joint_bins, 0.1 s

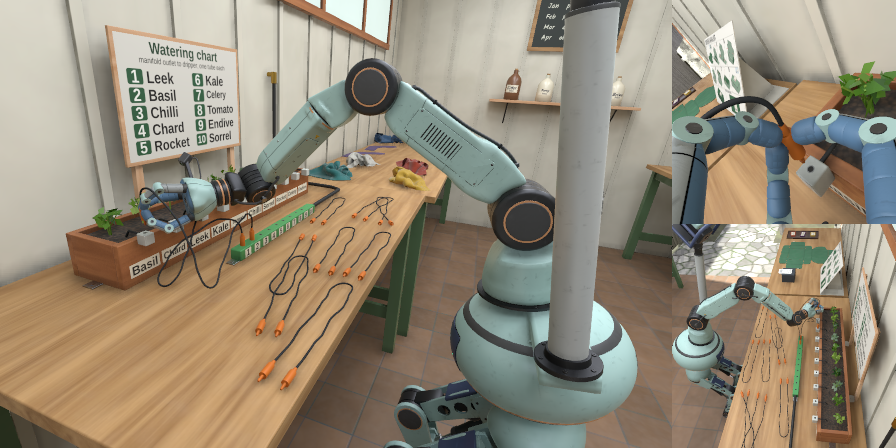R joints -5 39 87 116 58 6, 679 249 162, 58 81 -12, 36 -39 -85, 7, tips 0 -10 131, 12 8 133, -10 -1 132. Torso joints 186. Base. Camera 60 762 418, 33 -88 -35, -93 -37 6

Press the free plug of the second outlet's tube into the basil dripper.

128 129 128 129 129 127 0 128 128 128 128 128 128 128 128 128 128 128 128 128
